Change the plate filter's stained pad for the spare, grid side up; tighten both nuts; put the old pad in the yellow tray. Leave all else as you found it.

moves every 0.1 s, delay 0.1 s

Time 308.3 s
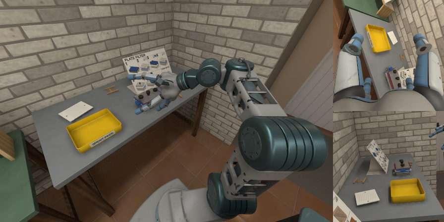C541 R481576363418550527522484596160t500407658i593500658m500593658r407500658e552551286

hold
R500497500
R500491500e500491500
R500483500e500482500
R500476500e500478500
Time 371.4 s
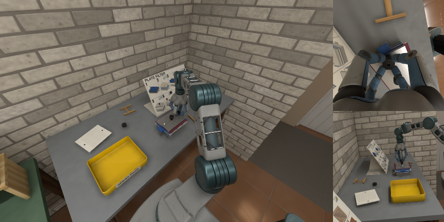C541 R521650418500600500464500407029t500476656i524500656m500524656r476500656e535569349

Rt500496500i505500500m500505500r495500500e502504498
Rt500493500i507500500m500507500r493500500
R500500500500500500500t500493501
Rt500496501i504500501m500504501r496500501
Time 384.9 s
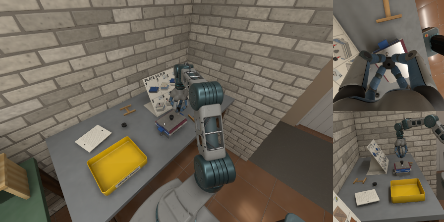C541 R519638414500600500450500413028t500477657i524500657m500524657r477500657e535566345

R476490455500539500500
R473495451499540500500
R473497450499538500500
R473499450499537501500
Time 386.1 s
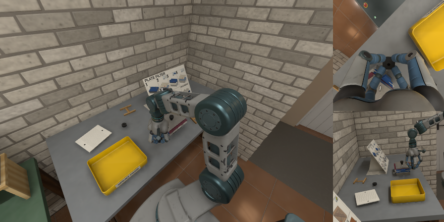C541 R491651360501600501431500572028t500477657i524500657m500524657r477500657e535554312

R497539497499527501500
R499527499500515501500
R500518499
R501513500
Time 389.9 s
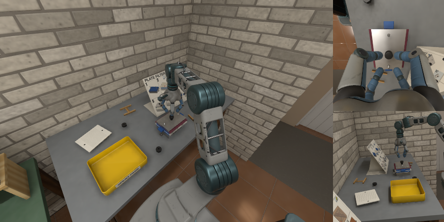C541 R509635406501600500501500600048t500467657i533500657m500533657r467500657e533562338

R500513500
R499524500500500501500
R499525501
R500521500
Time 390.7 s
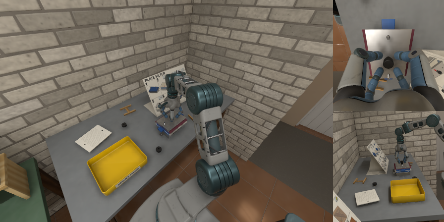C541 R509648406500600500501500600048t500467657i533500657m500533657r467500657e532564340

hold
Rt500505500i495500500m500495500r505500500
Rt500511500i489500500m500489500r511500500
R500500500t500511500i489500500r511500500
Rt500512500i489500500m500489500r511500500
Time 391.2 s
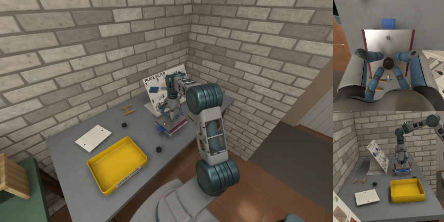C541 R509649406500600500501500600040t500471657i530500657m500530657r470500657e532565340

Rt500503499i496500499m500496499r504500499
Rt500510495i484500492m500484492r516500492
Rt500520488i470500481m500470481r530500481
Rt500526484i462500473m500462473r538500473
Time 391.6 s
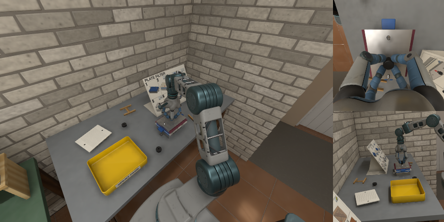C541 R509649406500600500501500600025t500478657i522500657m500522657r478500657e532565340

Rm500464474
Rt500524485i464500475m500464475r536500475
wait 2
R500487500
R500475500
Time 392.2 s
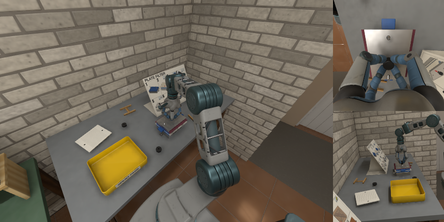C541 R509649406500600500501500600022t500480656i520500656m500521656r480500656e532565340

R500468500
R498468498
R485474494500496500500e496498495
R470483488500493500500
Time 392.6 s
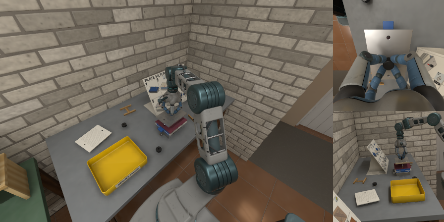C541 R508637405499600500500500600022t500480656i520500656m500521656r480500656e533562338

R459492484500491499500
R452496484500490500500
R450498489500490500500
R449497495500490500500
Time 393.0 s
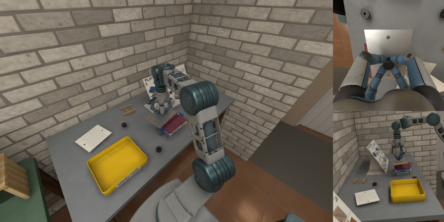C541 R490634399500600500486500599022t500480656i520500656m500521656r480500656e527561336

R449498504500490500500
R451501511500490500500
R457513514500489500500
R464526513500488500500e473521521
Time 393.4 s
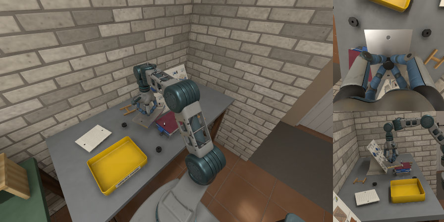C541 R469635402500600500471500596022t500480656i520500656m500521656r480500656e514564343

R475538510500488501500
R485544506501489501500
R493543502501491501500
R497536500501492500500
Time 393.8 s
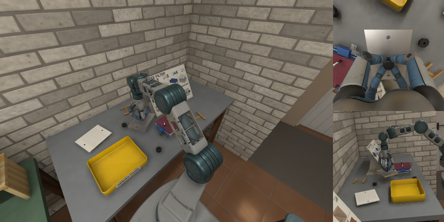C541 R459652405500600500455500590022t500480656i520500656m500521656r480500656e505572350

R501525500
R502516500
R501511500500500501500
R500509499
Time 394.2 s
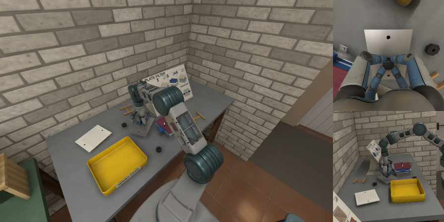C541 R459663405500600500451500587022t500480656i520500656m500521656r480500656e503576352

R500505500
hold
hold
R501499499t500519490i468500479m500470482r528500483
Rt500511495i484500492m500480489r516500492
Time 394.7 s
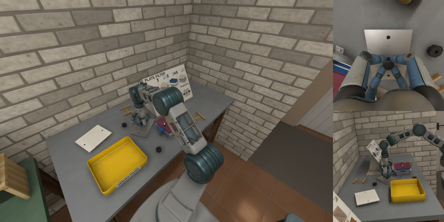C541 R459666406500600500451500587022t500480656i520500656m500521656r480500656e503577353

Rt500484506i525500508m500509505r475500508
Rt500448507i574500501m500544508r426500501
Rt500434503i598500485m500567503r402500485
R500501500t500446497i577500481m500561498r423500480
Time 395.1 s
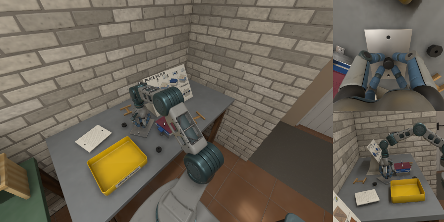C541 R459666406500600500451500587047t500464662i541500663m500530660r459500663e503577353

Rt500471493i545500477m500540493r455500477
Rt500488496i518500487r482500487
Ri510500492r490500492
R500498500
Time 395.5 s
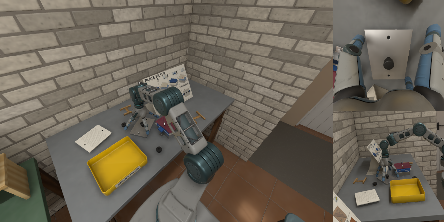C541 R459666406500600500451500587160t500409658i619500643m500591659r381500642e503577353

R500488500
R500475500t500504500m500497500
R503461500500497500500t500508503i499500500m500488504r501500500e507489493
R509452500500495499500t500503500i500500499m500497500r500500499e509489492
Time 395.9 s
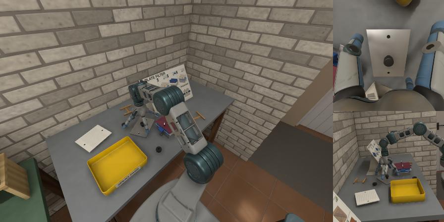C541 R459660406499600500451500587160t500407658i624500639m500593658r376500638e503575352

R520451500500494499500t500509503i498500501m500485504r502500501e514486491
R529456500500493500500t500498498i501500499m500503497r499500499
R541468500499493500500t500507502i500500501m500488503r500500501
R549479500499493500500t500495498i502500499m500507497r498500499
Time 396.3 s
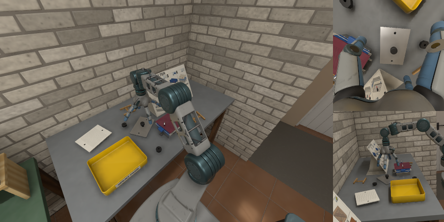C541 R466640406500600501443499582147t500415660i623500639m500582661r377500639e510569348

R553489500500494500500m500506498
R555495499500495499500
R555500500499495499500t500498499
R553503500499495499500
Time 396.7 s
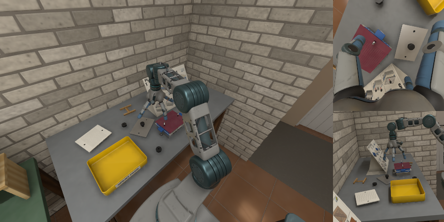C541 R488634406499600501436499577157t500411658i624500638m500587658r375500638e523564342

R545505500500495500500
R534506500500496500500
R519505500
hold
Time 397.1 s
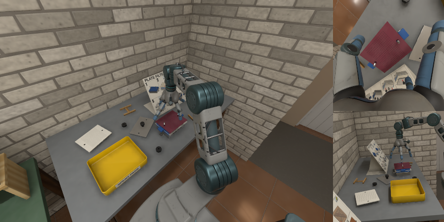C541 R508636406499600500430499571159t500411658i625500638m500589658r375500638e532562339

R500500500500500499500
hold
hold
hold
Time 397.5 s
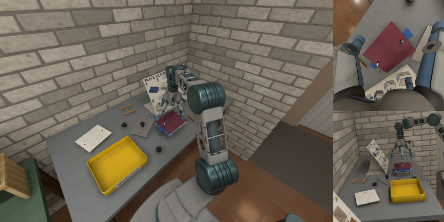C541 R510637406500600500430500571159t500411658i625500638m500589658r375500638e533562338

hold
R499517500
R500534500e500510504
R500540500
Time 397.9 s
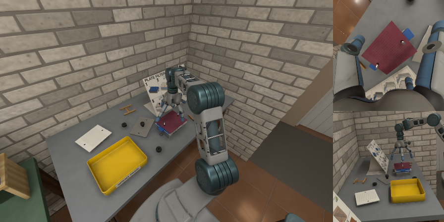C541 R509642406500600500430500571159t500411658i625500638m500589658r375500638e533563339

R500535499
R500529500
R500522500
R500512500
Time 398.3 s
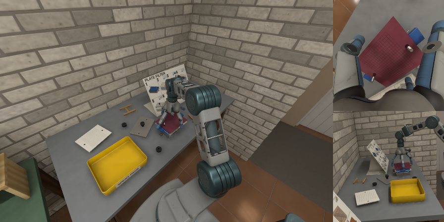C541 R510656406500600500430500571159t500411658i625500638m500589658r375500638e532567341

hold
hold
Rt500505500m500495500
Rt500511500m500489500
R500501500t500509500m500492500
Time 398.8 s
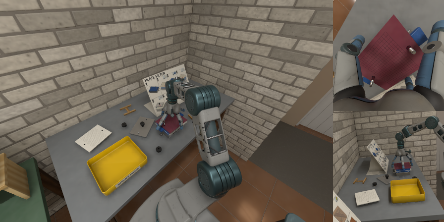C541 R509658406500600500430500571157t500412658i625500638m500588658r375500638e532568342

Rt500507501i498500502m500488502r502500502
Rt500517503i496500504m500471503r504500504
Rt500530502i493500506m500452500r507500506
Rt500533501i493500506m500450498r507500506
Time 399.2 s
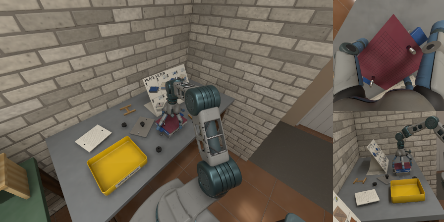C541 R509658406500600500430500571139t500421658i623500639m500579659r377500639e532568342

Rt500534500i493500506m500449496r507500506
Ri493500505r507500505
R500500500i493500505r507500505
Rt500532500i493500505m500448496r507500505
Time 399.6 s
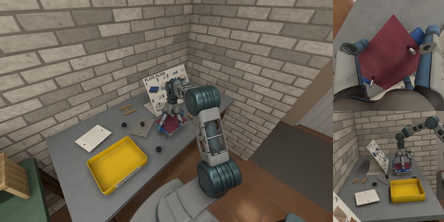C541 R509658406500600500430500571137t500422658i615500646m500578659r385500646e532568342

R500498500i493500505r507500505
R500488500i493500504r507500504
R500476500i497500502r503500502
R500472500
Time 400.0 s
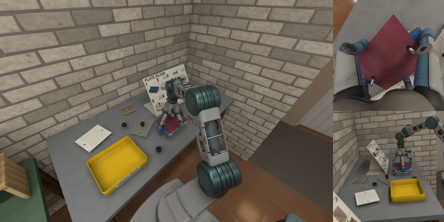C541 R509656406500600500430500571137t500422658i607500651m500578659r393500651e532567341

R500475500i498500501r502500501
R500485500i499500500r501500501
R500494500
Ri498500501m500449496r501500500
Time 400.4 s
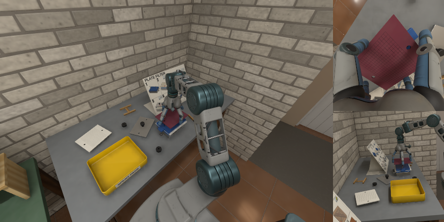C541 R509646406500600500430500571137t500423658i604500653m500578659r395500653e533564339

Ri496500502r498500498
hold
Ri496500502r502500501
R505498505500495500500i497500501r506500503
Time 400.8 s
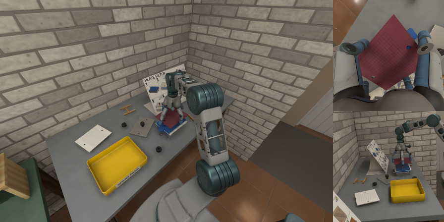C541 R510646406500600500430500571137t500423658i602500654m500579659r394500652e533564340

R515494515500485500500
R526493526500477500500i497500501e508511516
R534495534500473500500r504500502e510516523
R539498536500471500500e511517527
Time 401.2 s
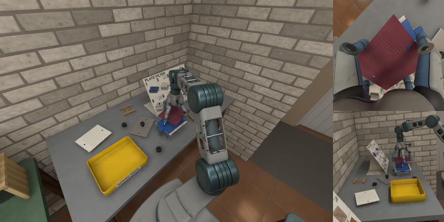C541 R515644412500600500417500556137t500423658i599500655m500579659r399500654e534567343

R540500537501470500500e511518528
R543500533501469500500e513518526
R547500527501468499500e514519523
R549502518501467499500
